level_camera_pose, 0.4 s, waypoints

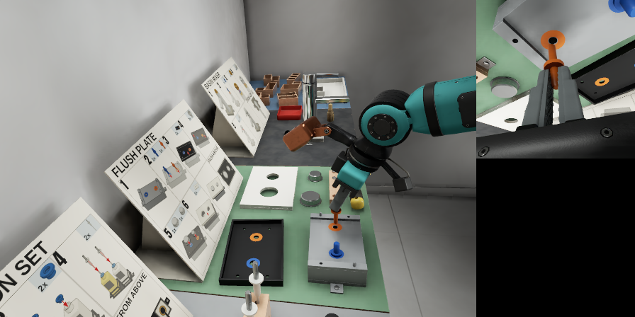R 167 448 627, -32 92 22, -56 0 -83, 7. Camera 552, -5 45 89, 99 10 0
R542612407468592522444500417007

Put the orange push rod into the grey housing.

R542613406468592521445500417000
